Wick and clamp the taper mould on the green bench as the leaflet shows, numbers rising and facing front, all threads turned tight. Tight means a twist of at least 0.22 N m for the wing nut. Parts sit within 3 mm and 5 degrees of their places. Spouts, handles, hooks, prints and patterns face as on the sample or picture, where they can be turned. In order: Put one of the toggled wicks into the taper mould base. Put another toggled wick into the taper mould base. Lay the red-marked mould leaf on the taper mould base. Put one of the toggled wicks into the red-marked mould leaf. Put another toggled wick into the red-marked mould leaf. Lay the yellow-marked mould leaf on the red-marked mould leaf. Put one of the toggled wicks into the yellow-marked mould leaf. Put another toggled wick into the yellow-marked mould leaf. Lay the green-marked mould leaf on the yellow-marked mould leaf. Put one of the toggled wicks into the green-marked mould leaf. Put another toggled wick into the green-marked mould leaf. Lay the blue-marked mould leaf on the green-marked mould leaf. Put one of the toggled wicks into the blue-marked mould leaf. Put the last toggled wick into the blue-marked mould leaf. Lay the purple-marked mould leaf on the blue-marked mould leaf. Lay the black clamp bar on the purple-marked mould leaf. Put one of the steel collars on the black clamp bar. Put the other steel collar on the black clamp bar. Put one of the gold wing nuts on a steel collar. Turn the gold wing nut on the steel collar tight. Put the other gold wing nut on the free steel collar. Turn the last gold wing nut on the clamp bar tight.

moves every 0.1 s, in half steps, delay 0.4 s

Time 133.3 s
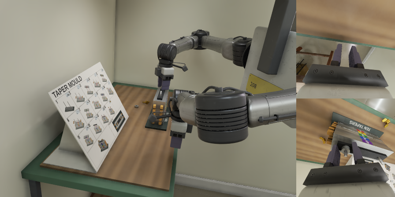C522 R527593523500600501534500406035e578538586 L536616433498600501517500598023e542545355

R400536471500460500500
R413558496500454500500
R428572524500450500500
R450580549500452500500
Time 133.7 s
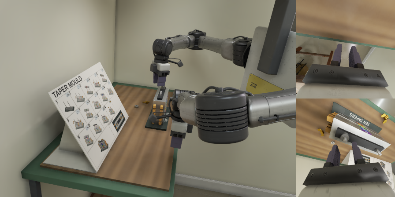C522 R518588520500600500545500410035e570539583 L536616433498600501517500598023e542545355

R470582563499456502500
R487574565499462502500
R494562559500470502500
R499544546502480500500
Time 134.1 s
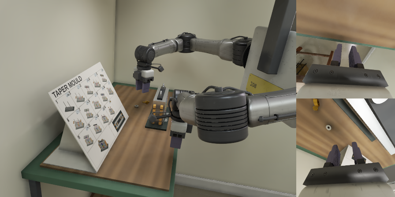C522 R499599518501600500571500430035e557543575 L536616432498600500517500598023e542545355

R499528529500486500500
R499514515
hold
hold
